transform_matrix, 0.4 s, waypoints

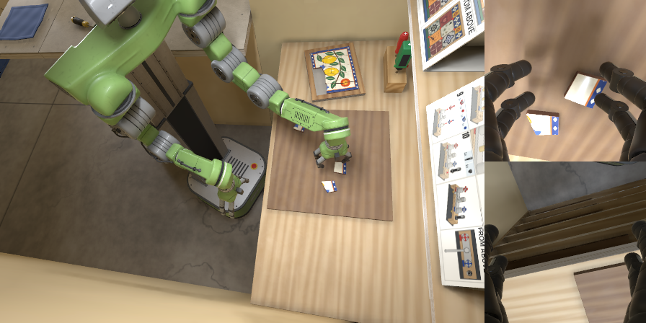R 392 -201 972, 0 0 -100, -19 98 0, 126, tips 18 -74 147, 18 74 147, -18 74 147, -18 -74 147. L 625 122 935, 2 2 -100, 74 68 3, 66, tips 19 41 147, 18 -41 147, -18 -41 147, -18 41 147. Base. Camera 754 -343 2050, -35 23 -91, 82 54 -18
right matrix: -0.982 -0.190 -0.001 0.392 -0.190 0.982 -0.003 -0.201 0.001 -0.003 -1.000 0.972; gripper: 0.126; thumb: 0.018 -0.074 0.147; index: 0.018 0.074 0.147; middle: -0.018 0.074 0.147; ring: -0.018 -0.074 0.147
left matrix: -0.676 0.736 0.023 0.625 0.737 0.676 0.024 0.122 0.002 0.033 -0.999 0.935; gripper: 0.066; thumb: 0.019 0.041 0.147; index: 0.018 -0.041 0.147; middle: -0.018 -0.041 0.147; ring: -0.018 0.041 0.147
base: 0.000 0.000 0.000

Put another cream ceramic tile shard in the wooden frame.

right matrix: -0.982 -0.190 -0.002 0.392 -0.190 0.982 -0.003 -0.201 0.002 -0.003 -1.000 0.972
left matrix: -0.736 0.677 0.004 0.670 0.677 0.736 0.000 0.029 -0.003 0.002 -1.000 0.936; gripper: 0.067; ring: -0.018 0.040 0.147
